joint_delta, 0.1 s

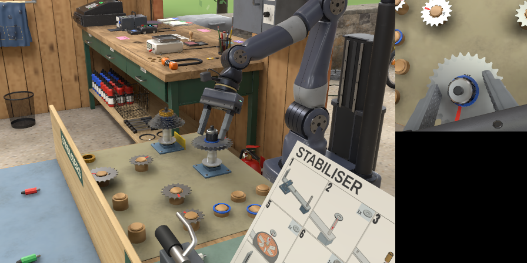R joints 2 0 109 22 44 -41, 442 46 996, 48 25 -84, 46 -89 0, 59. Torso joints 403. Base. Camera 987 1044 1457, -42 -83 -37, -89 45 -1

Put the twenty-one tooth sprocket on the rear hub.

R509497454499552500540 B500500500
